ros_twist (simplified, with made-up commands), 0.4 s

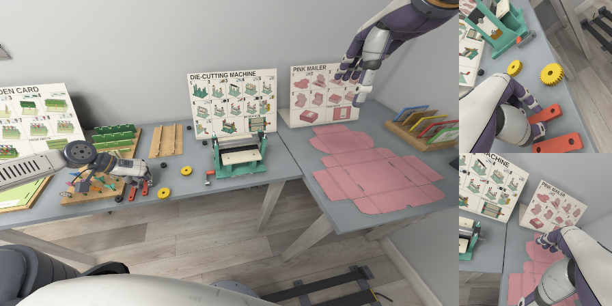R 481 -137 404, 0 0 -100, 100 0 0, 96, tips 15 -12 123, 21 106 124, 4 106 125, -13 107 122, -28 104 102. L 375 404 17, 2 -2 -100, -53 85 -3, 5, tips 15 -32 124, 18 -59 126, 7 -44 68, -10 -40 60, -21 -39 54. Base. Camera 128 18 539, 67 16 -72, 23 -97 0

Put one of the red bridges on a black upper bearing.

right_twist: {linear: {x: 0.000, y: 0.000, z: 0.000}, angular: {x: 0.00, y: 0.00, z: 0.00}}
right_gripper: {position: 0.096}
right_thumb: {thumb_x: 0.000, thumb_y: 0.000, thumb_z: 0.000}
right_index: {index_x: 0.000, index_y: 0.000, index_z: 0.000}
right_middle: {middle_x: 0.000, middle_y: 0.000, middle_z: 0.000}
right_ring: {ring_x: 0.000, ring_y: 0.000, ring_z: 0.000}
right_little: {little_x: 0.000, little_y: 0.000, little_z: 0.000}
left_twist: {linear: {x: 0.047, y: -0.077, z: 0.182}, angular: {x: 0.00, y: 0.00, z: -0.01}}
left_gripper: {position: 0.000}
left_thumb: {thumb_x: 0.000, thumb_y: 0.000, thumb_z: 0.000}
left_index: {index_x: 0.000, index_y: 0.003, index_z: -0.001}
left_middle: {middle_x: 0.000, middle_y: 0.000, middle_z: -0.006}
left_ring: {ring_x: 0.000, ring_y: -0.002, ring_z: -0.003}
left_little: {little_x: -0.002, little_y: -0.003, little_z: -0.006}
cmd_vel: {linear: {x: 0.000, y: 0.000}, angular: {z: 0.000}}
